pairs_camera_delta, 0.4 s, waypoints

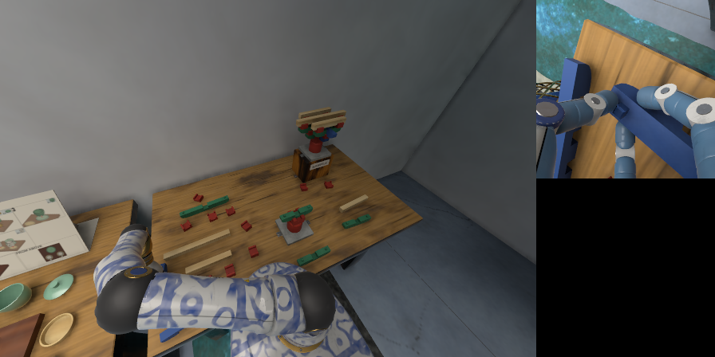R -391 427 621, 14 97 19, -20 -16 97, 22, tips 0 -16 145, 18 9 146, -18 10 146. Base. Head -24 45. Camera 802, 0 -71 -70

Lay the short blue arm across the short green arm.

position x=+94 y=-71 z=-6 rotation rx=+0.0 ry=+0.1 rz=-0.2 grip=-15 thumb thumb_x=+0 thumb_y=+3 thumb_z=-1 index index_x=-12 index_y=-3 index_z=-5 middle middle_x=+10 middle_y=-4 middle_z=-5 | base forward=+0 left=+0 turn_left=+0.0
